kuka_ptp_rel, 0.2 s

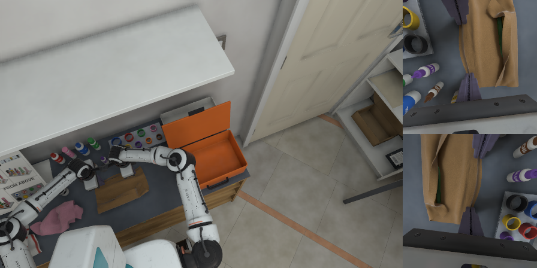R joints 90 9 -115 69 99 -67 -31, 526 -48 14, 1 0 -100, 100 -2 1, 2. L joints 87 20 -108 74 92 -70 -36, 529 108 14, 1 -1 -100, -100 1 -1, 2. Torso joints 351. Base. Camera 63 -234 1281, 38 -15 -91, -38 -93 -1

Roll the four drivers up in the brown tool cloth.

R: PTP_REL {A1 0.06, A2 0.10, A3 -0.02, A4 0.40, A5 -0.12, A6 0.05, A7 0.31}
R: GRIP(4.1)
L: PTP_REL {A1 0.07, A2 -0.12, A3 -0.11, A4 0.18, A5 -0.09, A6 -0.30, A7 0.21}
L: GRIP(3.4)
